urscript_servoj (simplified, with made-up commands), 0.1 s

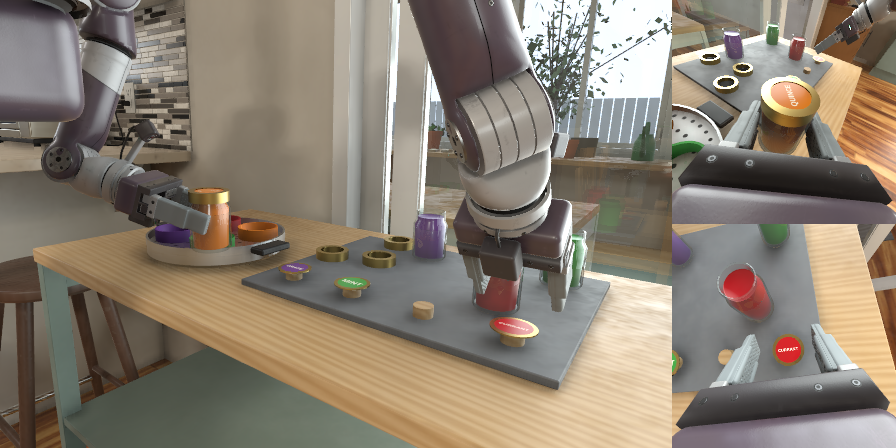R joints 52 28 82 45 98 28 41, 422 -476 74, 63 -4 -78, -7 -100 -1, 70. L joints -11 67 26 108 -52 -84 161, 378 -48 107, 38 -87 -32, -92 -39 -3, 59. Torso joints 775. Base. Camera -83 -546 245, 83 51 -22, 52 -85 2
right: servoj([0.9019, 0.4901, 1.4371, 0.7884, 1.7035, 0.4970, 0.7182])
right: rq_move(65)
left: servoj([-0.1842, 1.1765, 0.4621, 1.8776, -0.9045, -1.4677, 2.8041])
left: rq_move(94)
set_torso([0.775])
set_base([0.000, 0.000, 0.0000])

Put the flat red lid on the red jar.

right: servoj([0.9037, 0.5859, 1.4405, 0.7072, 1.7384, 0.5003, 0.6779])
left: servoj([-0.2326, 1.1564, 0.4775, 1.8846, -0.6651, -1.5342, 2.7784])
left: rq_move(121)
